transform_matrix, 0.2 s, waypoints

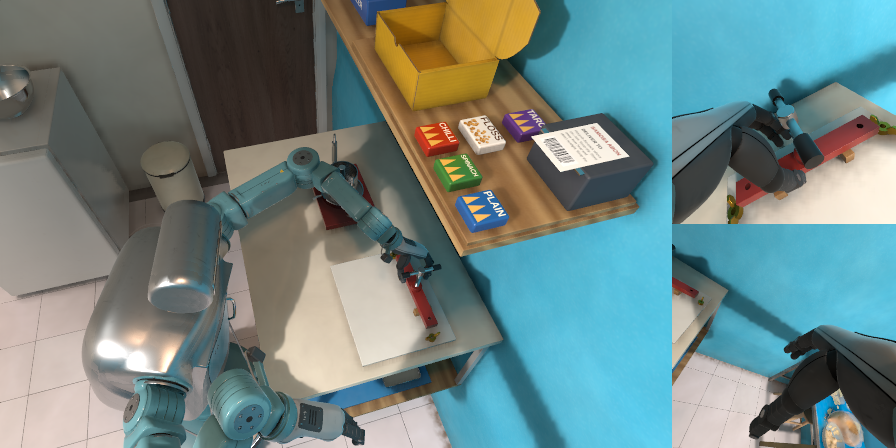R 471 -276 346, 0 0 -100, 100 0 0, 96, tips 15 -12 123, 21 106 124, 4 106 125. L 684 199 77, 11 -33 -94, -94 -34 1, 47, tips 15 -16 124, 24 -78 125, 6 -78 125. Base. Camera 503 -443 1144, -4 61 -80, 100 7 1
right matrix: 0.001 1.000 0.000 0.471 1.000 -0.001 0.000 -0.276 0.000 0.000 -1.000 0.346; gripper: 0.096; thumb: 0.015 -0.012 0.123; index: 0.021 0.106 0.124; middle: 0.004 0.106 0.125
left matrix: 0.324 -0.939 0.113 0.684 -0.880 -0.343 -0.327 0.199 0.346 0.006 -0.938 0.077; gripper: 0.047; thumb: 0.015 -0.016 0.124; index: 0.024 -0.078 0.125; middle: 0.006 -0.078 0.125
base: 0.000 0.000 0.000

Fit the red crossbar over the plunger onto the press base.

right matrix: 0.000 1.000 0.000 0.471 1.000 0.000 0.000 -0.275 0.000 0.000 -1.000 0.346
left matrix: 0.313 -0.942 0.121 0.691 -0.883 -0.336 -0.327 0.182 0.349 -0.005 -0.937 0.049; gripper: 0.048; index: 0.024 -0.079 0.125
